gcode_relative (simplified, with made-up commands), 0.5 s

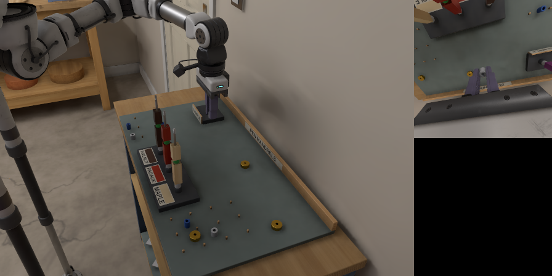R 689 -140 168, 0 0 -100, -2 100 0, 15. Base. Camera 390 -927 685, 28 76 -58, 94 -34 0

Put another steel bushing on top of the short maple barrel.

G91 G1 X-69.7 Y-62.2 Z56.6 A0.0 B0.0 C0.0 S0.4
